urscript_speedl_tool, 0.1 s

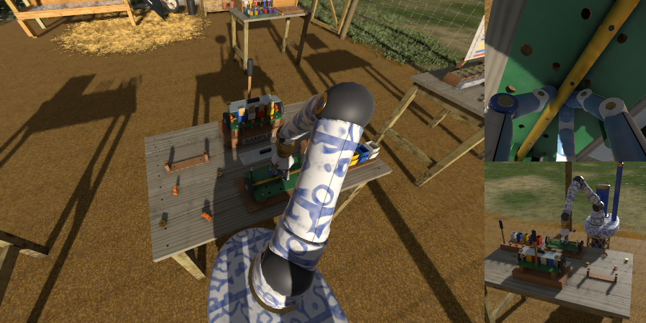R 176 706 510, 6 100 2, -36 1 93, 6, tips 0 -19 146, 6 4 145, -4 4 145. Base. Camera 785, 0 77 64, 100 0 0

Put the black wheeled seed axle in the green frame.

speedl(in_tool([0.002, 0.004, 0.028, 0.00, 0.00, 0.00]), a=5)
rq_move(246)
set_thumb([0.000, -0.066, 0.047])
set_index([0.064, 0.040, 0.062])
set_middle([-0.057, 0.042, 0.064])
set_base([0.000, 0.000, 0.00])
